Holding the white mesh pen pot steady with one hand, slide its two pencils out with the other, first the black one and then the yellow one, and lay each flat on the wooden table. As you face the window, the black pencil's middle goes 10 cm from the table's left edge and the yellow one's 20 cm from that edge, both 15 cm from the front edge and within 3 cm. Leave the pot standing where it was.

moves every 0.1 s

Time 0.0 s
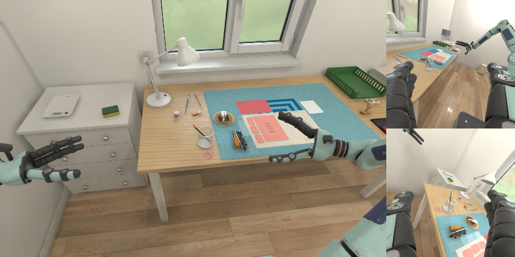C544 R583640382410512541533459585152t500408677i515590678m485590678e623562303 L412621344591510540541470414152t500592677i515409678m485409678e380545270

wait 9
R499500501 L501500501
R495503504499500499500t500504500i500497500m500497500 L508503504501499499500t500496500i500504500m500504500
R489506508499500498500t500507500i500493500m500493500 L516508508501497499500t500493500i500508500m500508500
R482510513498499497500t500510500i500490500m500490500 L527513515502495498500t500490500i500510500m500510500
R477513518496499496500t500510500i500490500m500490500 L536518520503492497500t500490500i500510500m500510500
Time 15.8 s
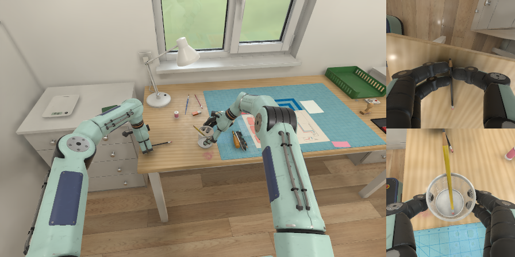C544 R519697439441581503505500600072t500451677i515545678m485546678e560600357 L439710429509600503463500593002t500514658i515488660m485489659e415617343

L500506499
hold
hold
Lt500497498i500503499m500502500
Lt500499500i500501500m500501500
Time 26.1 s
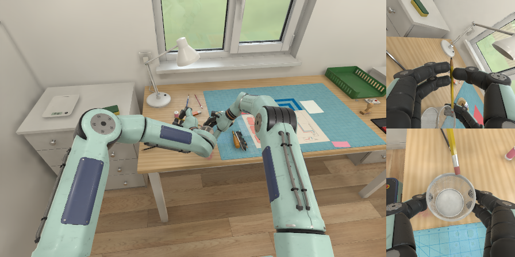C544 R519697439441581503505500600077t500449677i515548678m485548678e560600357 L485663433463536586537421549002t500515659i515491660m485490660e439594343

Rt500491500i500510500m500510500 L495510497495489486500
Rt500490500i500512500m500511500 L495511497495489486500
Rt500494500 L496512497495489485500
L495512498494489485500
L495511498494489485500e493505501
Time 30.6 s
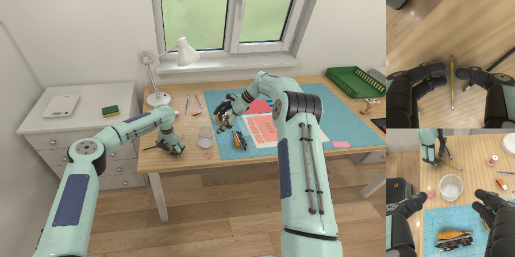C544 R534671437441581503505500600101t500437677i515561678m485561678e568584352 L472710423502600509410498544018t500521659i515481660m485481660e421624344

L499473497502500500500
L499468495505500499500
L498466491509500498500e468473490
L498466489512500498500e464474487
L497467485513500498500e463473484
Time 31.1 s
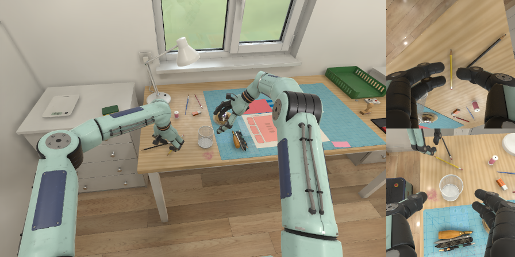C544 R534671437441581503505500600101t500437677i515561678m485561678e568584352 L471693420504597524410493543021t500522659i515479660m485479660e409611341

L498469482514500498500e465473482
L497473480513500498500
L496476478512500498500
L497481480509500498500
L498487484505500499500
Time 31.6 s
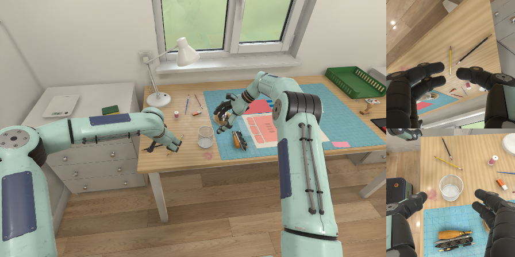C544 R534670437441581503505500600101t500437677i515561678m485561678e568584352 L470680410507589544410487541021t500522659i515479660m485479660e394598331

L499493491502500499500
L499497497
hold
hold
hold
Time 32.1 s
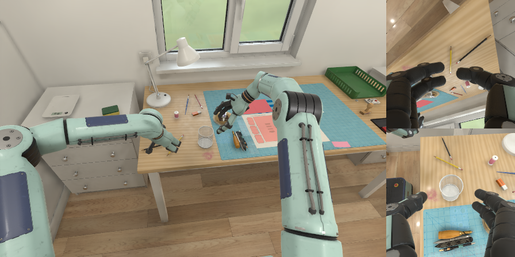C544 R534671437441581503505500600101t500437677i515561678m485561678e568584352 L469679408508589545409487540021t500522659i515479660m485479660e392596329

hold
hold
hold
hold
hold
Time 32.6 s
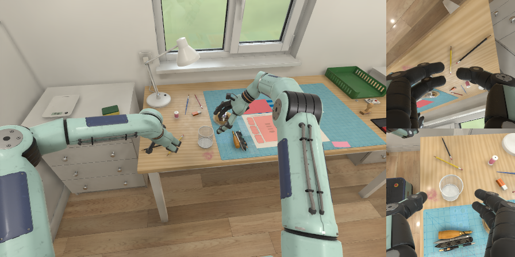C544 R534671437441581503505500600101t500437677i515561678m485561678e568584352 L469679408508589545409487540021t500522659i515479660m485479660e392596330

done
